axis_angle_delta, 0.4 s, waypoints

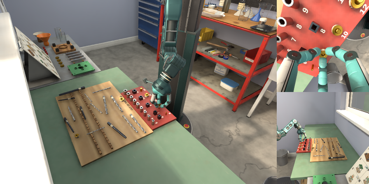R 390 110 42, -2 -3 -100, -89 45 0, 13, tips 0 -14 152, 13 8 152, -13 7 151. Base. Camera 1065 384 657, -69 -41 -60, -52 85 1

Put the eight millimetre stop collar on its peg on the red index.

position: 0.0 0.0 -1.0; gripper: 0.0; thumb: 0.0 1.5 -0.8; index: -2.0 -1.2 -1.3; middle: 1.9 -0.9 -1.2
